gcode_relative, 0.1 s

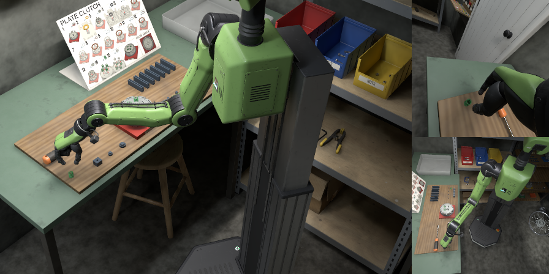R 559 -224 929, 0 0 -100, 98 -21 0, 14, tips 15 26 125, 15 68 125, 7 43 74, -10 40 66. Base. Camera 561 1164 2317, -24 -69 -69, -96 29 4

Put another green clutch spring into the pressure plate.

G91 G1 X0.8 Y1.9 Z-6.3 A0.2 B0.0 C0.6 S14.4
